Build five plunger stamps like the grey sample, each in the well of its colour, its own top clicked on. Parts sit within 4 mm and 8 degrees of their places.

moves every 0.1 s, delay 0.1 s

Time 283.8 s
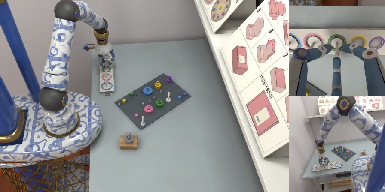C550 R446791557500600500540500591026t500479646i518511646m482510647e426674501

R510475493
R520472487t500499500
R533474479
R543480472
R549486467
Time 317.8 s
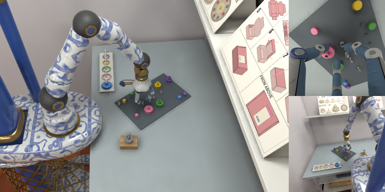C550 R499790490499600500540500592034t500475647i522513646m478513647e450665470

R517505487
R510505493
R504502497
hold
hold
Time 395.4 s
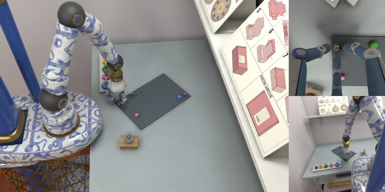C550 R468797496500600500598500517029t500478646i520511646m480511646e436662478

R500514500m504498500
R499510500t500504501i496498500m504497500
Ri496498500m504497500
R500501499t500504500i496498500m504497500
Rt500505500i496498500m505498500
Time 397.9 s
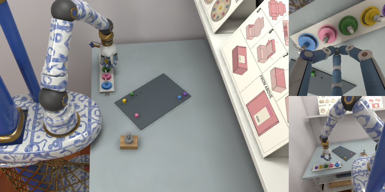C550 R454786547500600500573500568007t500488646i511506646m491505646e425669496

R486493553501483500500
R487496551501484500500
R488500544500486500500
R491503535501489500500
R494506522501493500500
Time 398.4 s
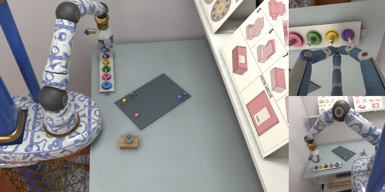C550 R445783577500600499547501588007t500488646i511506646m491505646e424682509

R498507511501496500500
R499505504
hold
hold
hold
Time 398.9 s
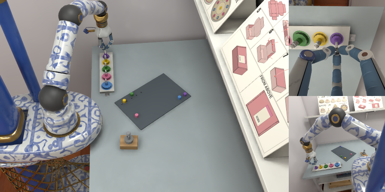C550 R443785583500600500540500592007t500488646i511506646m491505646e425687513

hold
R500501500
R500503500
R500504500
R500505500
R500505499
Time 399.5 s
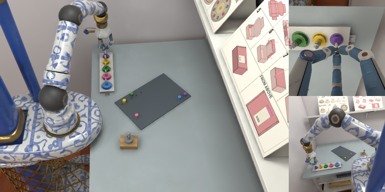C550 R443786584500600500540500591007t500488646i511506646m491505646e425687513

R500506499
R500506500
R500505500
R500505500
R500505499
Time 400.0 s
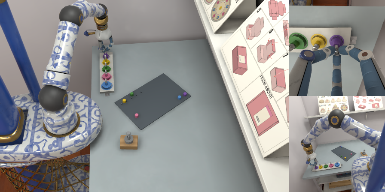C550 R443789584500600500540500591007t500488646i511506646m491505646e425689514

R500506500
R500506500
R500506500
R500504500
R500502500
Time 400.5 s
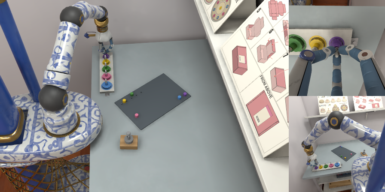C550 R443793583500600500540500591007t500488646i511506646m491505646e425690515

hold
hold
Rm505496497
Rt500503499i497497499m502498499
R500499500t500499500i501500500m500501500
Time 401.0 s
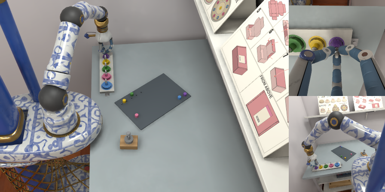C550 R443793584500600500540500591007t500488646i511506646m491505646e425690515

Rm499501500
Rt500498500i501501500m499501500
Rt500498500i502501500m498501500
Rt500497500i503502500m497502500
Rt500492500i507504500m492505500
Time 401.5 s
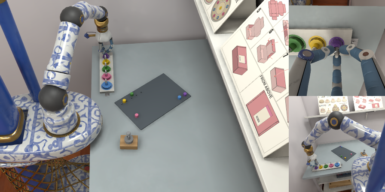C550 R443793584500600500540500591012t500485646i513507646m489507646e425690515

Rm492504500
Rt500494500
hold
R500499499t500498500i502501500m497501500
R500495499t500496500i504503500m496503500
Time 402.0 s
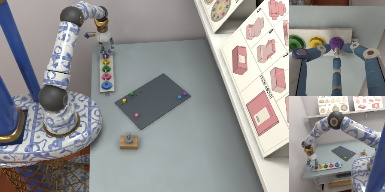C550 R443793584500600500540500591029t500477646i519511646m481511646e425690515

R502489499t500496500e496495497
R506480495
R512474491500501500500
R523476482500502500500
R533483474500503500500
